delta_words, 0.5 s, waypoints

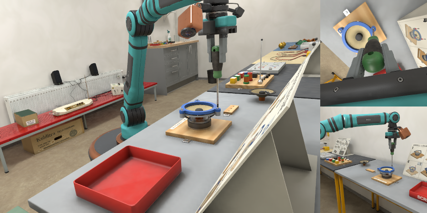R 172 91 750, 1 100 0, 60 0 -80, 32. Camera 346, -2 30 95, 100 8 0

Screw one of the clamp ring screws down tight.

R down 3 away 1 cw 27 tipleft 1 close 9
